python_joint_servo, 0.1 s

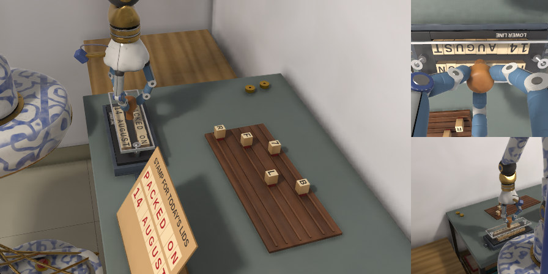R joints 23 11 20 137 -5 34 -58, 354 -18 908, -2 1 -100, 51 86 0, 25, tips 0 -20 146, 18 11 146, -18 11 146. Torso joints 527. Base. Camera 258 -929 1499, 23 76 -61, 96 -27 3
arm.servo_j([0.394, 0.188, 0.342, 2.395, -0.088, 0.592, -1.019])
arm.gripper.move(0.025)
arm.move_thumb(0.000, -0.020, 0.146)
arm.move_index(0.018, 0.011, 0.146)
arm.move_middle(-0.018, 0.011, 0.146)
torso.move(0.527)
base.move(0.000, 0.000, 0.000)

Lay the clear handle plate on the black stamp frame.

arm.servo_j([0.389, 0.203, 0.338, 2.399, -0.098, 0.574, -1.008])
arm.gripper.move(0.010)
arm.move_thumb(0.000, -0.007, 0.140)
arm.move_index(-0.001, 0.002, 0.136)
arm.move_middle(0.000, 0.001, 0.136)
